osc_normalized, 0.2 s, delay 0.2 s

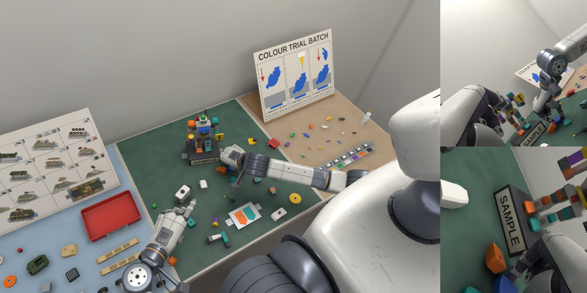R 557 -59 17, 23 -28 -93, 91 40 10, 14, tips 12 21 124, 16 56 125, 6 43 74, -9 40 66, -21 39 59. L 380 205 150, 42 -57 -71, -41 58 -71, 72, tips 15 12 123, 15 -106 124, 6 -44 74, -10 -40 66, -21 -39 60. Base. Camera 40 340 960, 51 -34 -79, -50 -87 5

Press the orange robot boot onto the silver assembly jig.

[-0.008, -0.014, 0.138, 0.006, -0.001, 0.130, 1.00, -0.007, -0.057, 0.018, -0.010, 0.050, 0.025, 0.000, 0.001, -0.017, 0.004, 0.000, -0.009, 0.003, 0.007, -0.015, 0.000, 0.000, 0.000, 0.000, 0.000, 0.000, -0.50, 0.000, 0.000, 0.000, 0.000, 0.000, 0.000, 0.000, 0.000, 0.000, 0.000, 0.000, 0.000, 0.000, 0.000, 0.000, 0.000, 0.000, 0.000]
